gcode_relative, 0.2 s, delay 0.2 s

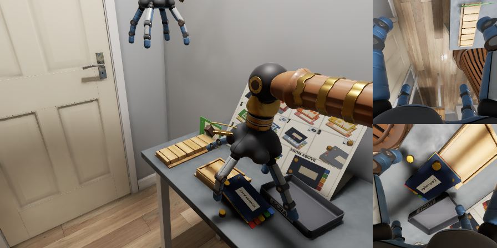R 539 77 78, 0 10 -99, 100 -3 0, 164, tips 0 -93 179, 146 0 157, 0 91 179, -145 0 158. L 589 582 392, -1 0 -100, 64 -77 0, 195, tips 0 110 179, 110 0 179, 0 -110 179, -110 0 179. Base. Camera 122 -224 496, 53 72 -45, 80 -60 0

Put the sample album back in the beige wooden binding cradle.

T1 G91 G1 X-0.7 Y-0.5 Z-6.2 A0.4 B0.0 C0.0 S136.8
T1 M100 (thumb) 0.0 5.4 0.0
T1 M100 (middle) 0.0 -6.7 -0.1
